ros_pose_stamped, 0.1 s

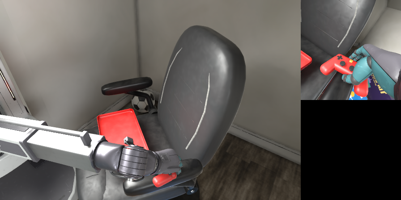R 710 330 702, -16 18 -97, 48 88 9, 52, tips 15 12 123, 22 80 123, 4 78 123, -12 77 120, -28 76 107. Camera 935 -46 1345, -47 63 -62, 80 60 -1
pose: {position: {x: 0.7100, y: 0.3298, z: 0.7023}, orientation: {x: -0.240, y: -0.963, z: -0.070, w: 0.101}}
gripper: {position: 0.0523}
thumb: {thumb_x: 0.0152, thumb_y: 0.0119, thumb_z: 0.1231}
index: {index_x: 0.0215, index_y: 0.0801, index_z: 0.1230}
middle: {middle_x: 0.0040, middle_y: 0.0783, middle_z: 0.1233}
ring: {ring_x: -0.0124, ring_y: 0.0765, ring_z: 0.1198}
little: {little_x: -0.0279, little_y: 0.0760, little_z: 0.1072}

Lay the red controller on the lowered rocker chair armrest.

pose: {position: {x: 0.7102, y: 0.3298, z: 0.7027}, orientation: {x: -0.240, y: -0.963, z: -0.070, w: 0.101}}
gripper: {position: 0.0376}
thumb: {thumb_x: 0.0137, thumb_y: 0.0324, thumb_z: 0.1176}
index: {index_x: 0.0210, index_y: 0.0671, index_z: 0.1214}
middle: {middle_x: 0.0040, middle_y: 0.0712, middle_z: 0.1218}
ring: {ring_x: -0.0123, ring_y: 0.0734, ring_z: 0.1196}
little: {little_x: -0.0274, little_y: 0.0740, little_z: 0.1074}
